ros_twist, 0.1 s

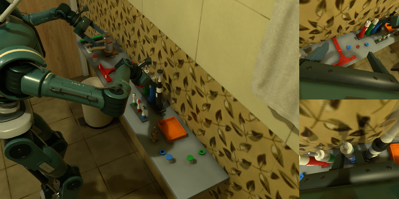R 591 -152 122, 71 2 -70, 2 -100 -1, 27. L 460 192 225, 62 -45 -64, -59 -80 -1, 110. Camera 48 -1097 1003, 36 65 -67, 88 -48 0

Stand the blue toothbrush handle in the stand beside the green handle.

right_twist: {linear: {x: 0.003, y: 0.000, z: -0.047}, angular: {x: 0.00, y: 0.00, z: 0.00}}
right_gripper: {position: 0.000}
left_twist: {linear: {x: 0.001, y: 0.000, z: 0.000}, angular: {x: 0.00, y: 0.00, z: 0.00}}
left_gripper: {position: 0.110}
